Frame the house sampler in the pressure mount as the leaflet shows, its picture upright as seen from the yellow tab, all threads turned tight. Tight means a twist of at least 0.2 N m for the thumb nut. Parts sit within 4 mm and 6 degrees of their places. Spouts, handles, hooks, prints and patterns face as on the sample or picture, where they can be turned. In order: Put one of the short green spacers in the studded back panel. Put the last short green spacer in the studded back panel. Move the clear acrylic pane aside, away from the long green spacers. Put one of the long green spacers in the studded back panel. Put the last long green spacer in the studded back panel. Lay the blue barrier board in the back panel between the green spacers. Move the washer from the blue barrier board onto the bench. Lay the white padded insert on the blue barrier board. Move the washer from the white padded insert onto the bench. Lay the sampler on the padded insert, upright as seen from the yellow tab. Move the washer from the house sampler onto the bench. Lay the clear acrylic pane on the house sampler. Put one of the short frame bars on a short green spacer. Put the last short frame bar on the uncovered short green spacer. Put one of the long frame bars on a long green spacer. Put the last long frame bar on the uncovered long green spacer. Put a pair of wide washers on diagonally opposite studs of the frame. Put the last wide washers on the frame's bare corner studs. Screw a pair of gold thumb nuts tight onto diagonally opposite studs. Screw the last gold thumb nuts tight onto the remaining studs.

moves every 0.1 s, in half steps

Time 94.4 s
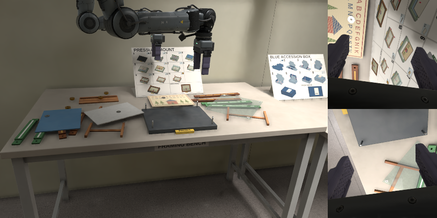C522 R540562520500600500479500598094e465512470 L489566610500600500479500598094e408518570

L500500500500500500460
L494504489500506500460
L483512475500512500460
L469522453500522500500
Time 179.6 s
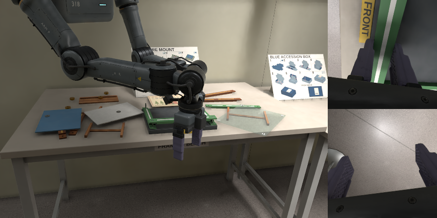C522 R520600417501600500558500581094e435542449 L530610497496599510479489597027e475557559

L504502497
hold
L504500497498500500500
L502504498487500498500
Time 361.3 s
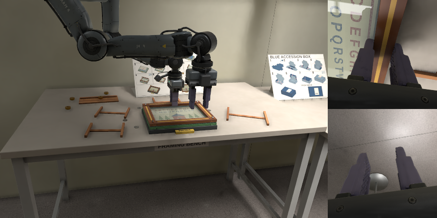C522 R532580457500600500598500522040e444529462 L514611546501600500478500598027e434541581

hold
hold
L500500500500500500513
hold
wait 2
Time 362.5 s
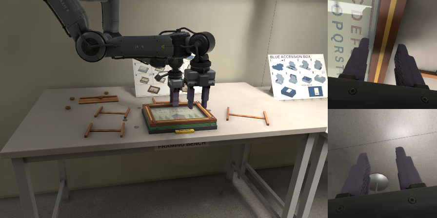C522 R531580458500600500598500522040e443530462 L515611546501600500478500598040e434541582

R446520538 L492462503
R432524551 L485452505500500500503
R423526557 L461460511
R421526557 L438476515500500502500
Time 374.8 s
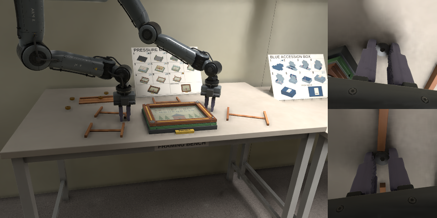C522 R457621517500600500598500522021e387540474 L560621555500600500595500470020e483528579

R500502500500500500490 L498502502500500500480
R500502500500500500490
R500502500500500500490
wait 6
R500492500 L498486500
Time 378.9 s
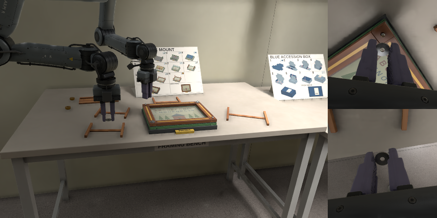C522 R450600470500600500598500522021e366533457 L482600538500600500554500584020e421537604

L491530506
L491530506
L495524505
R500500500 L498520502
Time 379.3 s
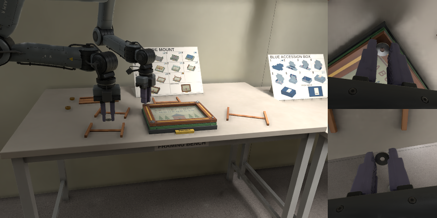C522 R450600470500600500598500522021e366533457 L480607539500600500554500584020e419537603

L498514500
L500508500
hold
hold
hold
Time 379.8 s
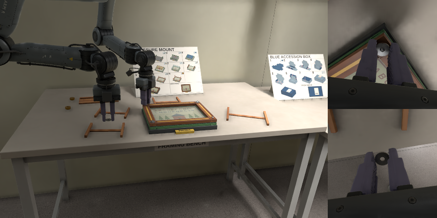C522 R449600470500600500598500522021e366533457 L480608539500600500554500584020e418537603

L500504500
L500508500500498500514
L500506500
L500504500500500500500
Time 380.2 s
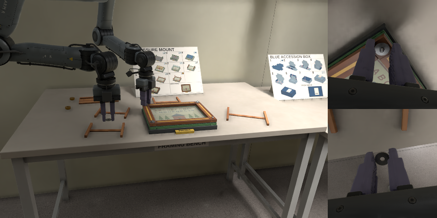C522 R449600470500600500598500522021e366533457 L480609539500600500554500584032e418537602

hold
hold
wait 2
L498482500
L498464500
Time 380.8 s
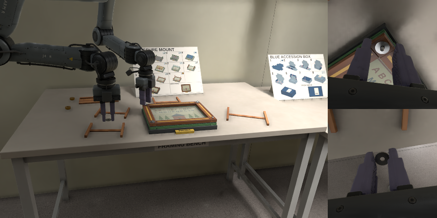C522 R449600470500600500598500522021e366533457 L480608539500600500554500584034e418537603

L500458500
L502462500
L502476500
hold
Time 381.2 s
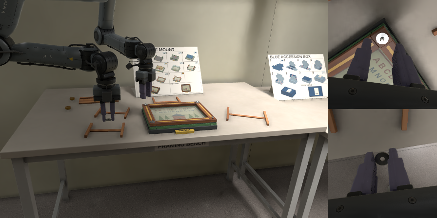C522 R450600470500600500598500522021e366533457 L480600539500600500554500584034e419536605

hold
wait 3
B499499505
B497499513
B495498522
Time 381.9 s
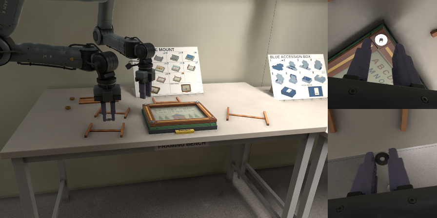C522 R450600471500600500597500523021e367533456 L479600540500600500552500585034e417536605

B494497531
B492495540
B490494548
B488494555
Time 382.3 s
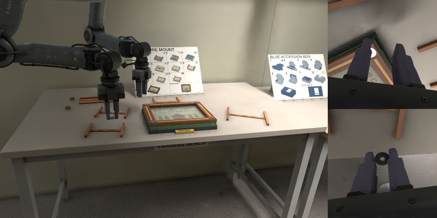C522 R453600475500600500594500535021e372533451 L473600547500600500542500591034e404536605

B487493561
B487492567
B486492571
B485492575
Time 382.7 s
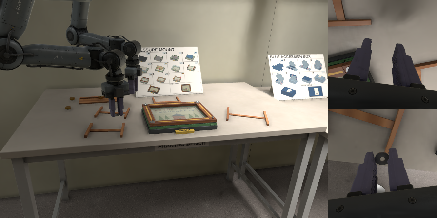C522 R456600483500600500585500553021e381533443 L461600558500600500522500597034e382536600

B484491577
B484491579
B484491579
B484491578
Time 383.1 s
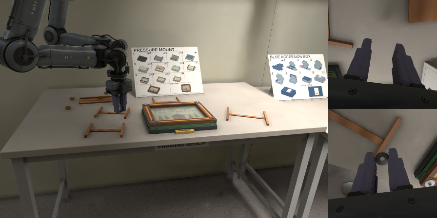C522 R457600494500600500569500572021e395533436 L444600568500600500498500600034e357536589

L500500500 B485491576
B486491573
B486492569
B487493564
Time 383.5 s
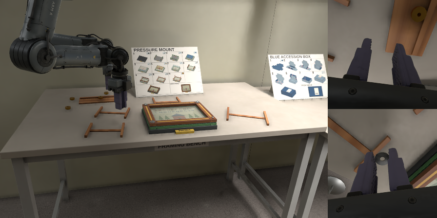C522 R456600503500600500551500586021e409533433 L427600572500600500475500597034e337536573

B488494558
B489494551
B491495544
B493496536
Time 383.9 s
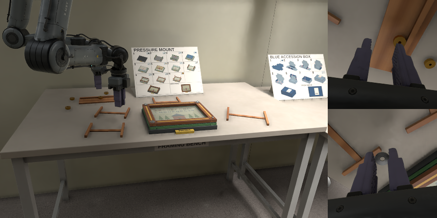C522 R454600510500600500536500593021e419533433 L413600573500600500460500592034e325536559

B495497527
B496498518
B498499509
hold
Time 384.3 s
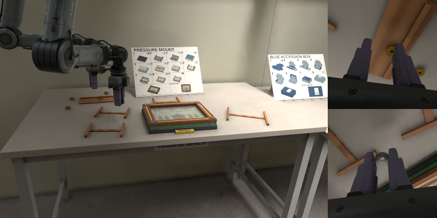C522 R453600512500600500530500595021e422533434 L409600573500600500454500589034e321536554

hold
hold
hold
R520500498500486500500
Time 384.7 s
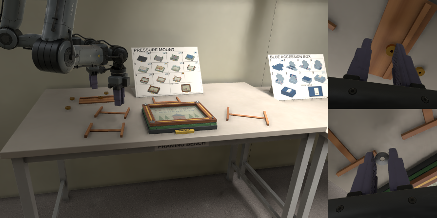C522 R453600512500600500530500595021e422533434 L409600573500600500454500589034e321536554

R546500498500470500500
R572500495500454500500
R590500492500440500500
R600500492500432500500
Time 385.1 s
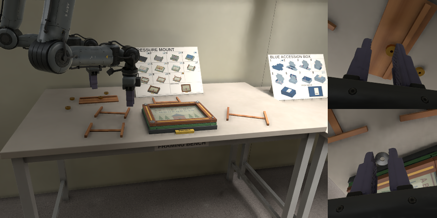C522 R468600511499600500496500600021e416535441 L409600573500600500454500589034e321536554

R602500491500432498500
R602500489500432498500
R602500489500432500500
R602500491500432500500
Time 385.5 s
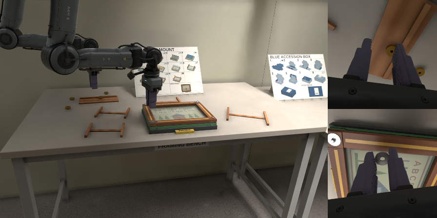C522 R488600509500600500452500588021e419539456 L409600573500600500454500589034e321536554

R602498493500430498500
R602498491500430498500
R602500491500432500500
R602500491500432500500
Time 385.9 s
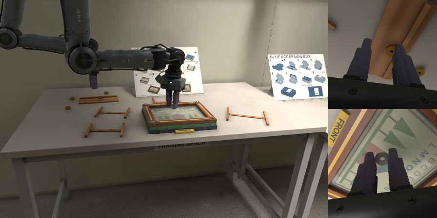C522 R514600508499600500411499545021e433541468 L409600573500600500454500589034e321536554

R602498491500432498500
R602498491500432498500
R600498492500432500500
R600498492502434500500
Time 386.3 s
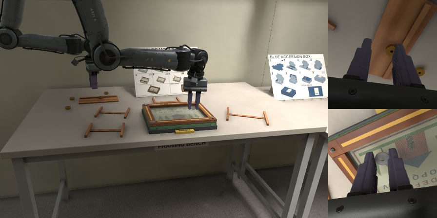C522 R536600506499600499400499493021e453539475 L409600573500600500454500589034e321536554

R596498491502436498500
R576500492500450498500
R550500495500466500500
R522500498500482500500
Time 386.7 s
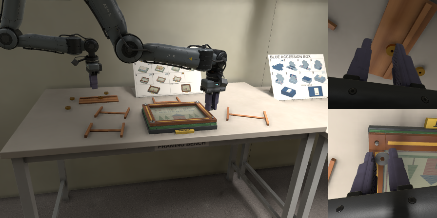C522 R552600505500600500409500458021e470532475 L409600573500600500454500589034e321536554

hold
R500500500
hold
R502502500
